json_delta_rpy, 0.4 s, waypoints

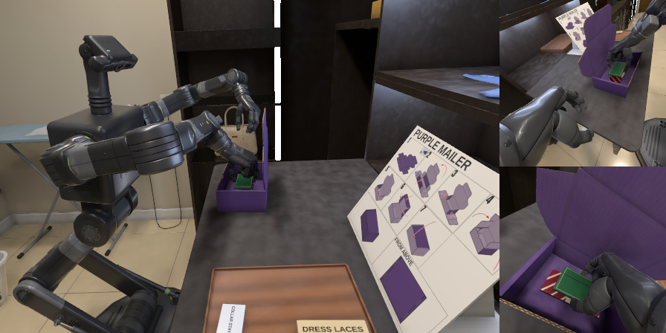R 467 0 57, 0 17 -99, 100 -1 0, 33, tips 15 12 124, 16 77 125, 6 45 63, -10 42 56, -22 42 51. L 440 286 145, -21 -27 -94, -79 61 0, 41, tips 15 -19 124, 23 -74 126, 6 -75 125, -10 -40 66, -22 -39 60. Base. Camera 575 -916 484, -9 92 -39, 100 8 -4

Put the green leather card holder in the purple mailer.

{"right": {"position": {"x": -0.9, "y": -0.7, "z": -25.8}, "rotation": {"roll": 0.1, "pitch": -0.1, "yaw": 0.0}, "grip": 0.19, "thumb": {"thumb_x": 1.0, "thumb_y": 18.5, "thumb_z": -2.2}, "index": {"index_x": 1.7, "index_y": -18.1, "index_z": -3.2}, "middle": {"middle_x": 0.0, "middle_y": 0.1, "middle_z": 0.0}, "ring": {"ring_x": -0.5, "ring_y": -0.5, "ring_z": 0.7}, "little": {"little_x": 0.4, "little_y": 0.0, "little_z": -0.2}}, "left": {"position": {"x": -0.1, "y": 0.4, "z": 0.0}, "grip": 0.42, "thumb": {"thumb_x": 0.7, "thumb_y": -0.2, "thumb_z": -0.1}, "middle": {"middle_x": -0.1, "middle_y": 0.8, "middle_z": 0.0}, "ring": {"ring_x": 0.0, "ring_y": -0.2, "ring_z": -0.1}, "little": {"little_x": 0.4, "little_y": 0.5, "little_z": -0.4}}, "base": {"forward": 0.1, "left": -0.1, "turn_left": 0.0}}
